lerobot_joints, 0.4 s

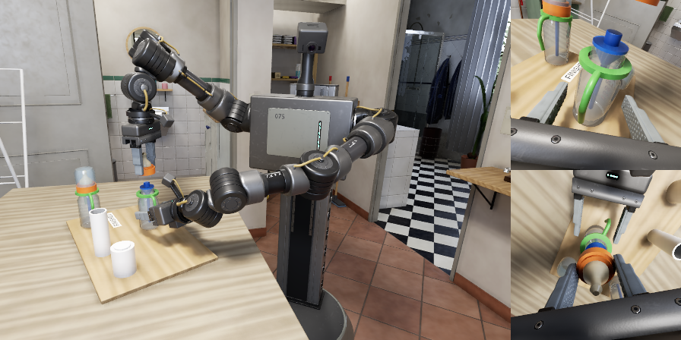R joints 134 32 -128 96 -75 35 -133, 536 -309 185, 0 0 -100, 99 17 0, 49. L joints 75 -17 -74 38 -46 35 -138, 540 -291 65, -26 -92 -29, -96 26 1, 76. Torso joints 649. Base. Camera 1174 255 428, -89 -35 -29, -37 93 2
{"right_j1.pos": 133.5, "right_j2.pos": 31.7, "right_j3.pos": -128.0, "right_j4.pos": 96.0, "right_j5.pos": -74.6, "right_j6.pos": 34.5, "right_j7.pos": -133.1, "right_grip.pos": 44, "left_j1.pos": 74.6, "left_j2.pos": -16.6, "left_j3.pos": -73.8, "left_j4.pos": 37.7, "left_j5.pos": -46.4, "left_j6.pos": 34.7, "left_j7.pos": -138.4, "left_grip.pos": 69, "t1.pos": 648.9, "forward.pos": 0.0, "left.pos": 0.0, "turn_left.pos": 0.0}

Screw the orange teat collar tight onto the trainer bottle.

{"right_j1.pos": 133.5, "right_j2.pos": 31.7, "right_j3.pos": -128.0, "right_j4.pos": 96.0, "right_j5.pos": -74.5, "right_j6.pos": 34.5, "right_j7.pos": -133.2, "right_grip.pos": 37, "left_j1.pos": 74.9, "left_j2.pos": -19.6, "left_j3.pos": -75.6, "left_j4.pos": 33.8, "left_j5.pos": -44.5, "left_j6.pos": 36.1, "left_j7.pos": -138.0, "left_grip.pos": 69, "t1.pos": 648.9, "forward.pos": -0.3, "left.pos": 0.0, "turn_left.pos": 0.0}
